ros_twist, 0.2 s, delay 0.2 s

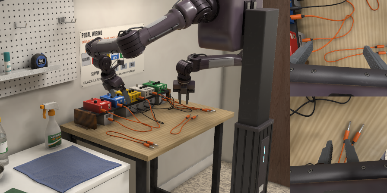R 337 -103 97, 17 -26 -95, -84 -54 0, 26. L 445 265 182, -10 -46 -88, -98 21 0, 110. Base. Camera -833 1639 741, 61 -74 -28, -77 -64 1

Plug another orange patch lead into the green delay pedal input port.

right_twist: {linear: {x: -0.016, y: -0.012, z: -0.028}, angular: {x: 0.01, y: -0.03, z: -0.33}}
right_gripper: {position: 0.026}
left_twist: {linear: {x: 0.000, y: 0.000, z: 0.000}, angular: {x: 0.00, y: 0.00, z: 0.00}}
left_gripper: {position: 0.110}
cmd_vel: {linear: {x: 0.000, y: 0.000}, angular: {z: 0.00}}
